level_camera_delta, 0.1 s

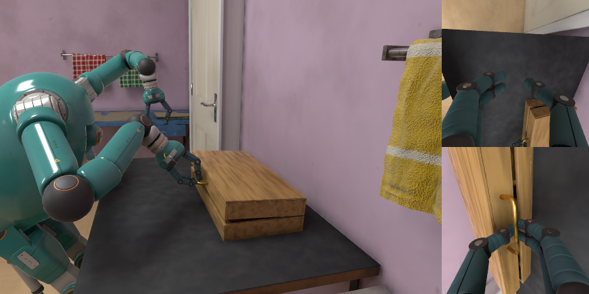R -68 331 882, 68 71 18, -69 70 -17, 0, tips 0 -6 144, 12 4 145, -12 4 145. L -254 234 1286, 19 98 5, 95 -20 23, 29, tips 0 24 145, 12 -23 146, -12 -23 146. Base. Camera 413, 0 25 97, 100 -2 0

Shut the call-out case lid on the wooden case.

R498507500500500501500t500512494i500492495m500492496 L499500500500500500499t500500500i500500500m500500500 B500500500
